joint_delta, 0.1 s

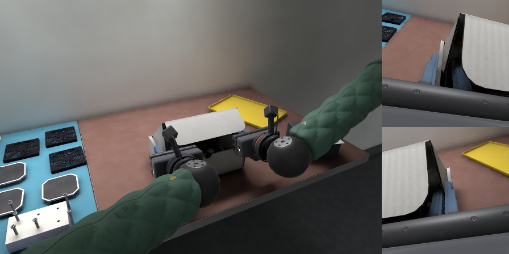R joints 104 17 -108 119 21 -94 110, 760 108 921, 97 -1 -23, -1 -100 1, 2. L joints 110 69 -118 132 8 -59 94, 765 319 921, 97 -3 -24, -3 -100 -2, 25. Torso joints 463. Base. Camera 218 493 1317, 79 -36 -50, -42 -91 0

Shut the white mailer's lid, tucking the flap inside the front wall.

R500500501499505501499498 L505523507533510486484500 B500500500
